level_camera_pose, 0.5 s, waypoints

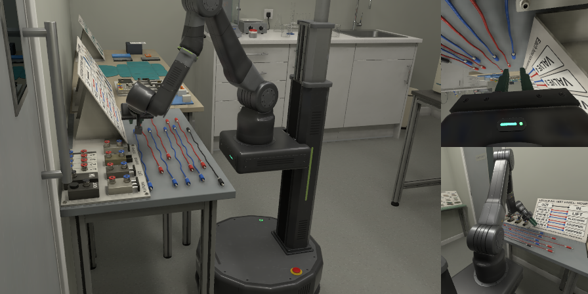R -292 517 1510, -22 62 76, -96 0 -28, 23. Base. Camera 590, 1 38 93, 100 -4 0
R427629627478562576404500472023 B500500500

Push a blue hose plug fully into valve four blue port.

R423642641479561576404500474024
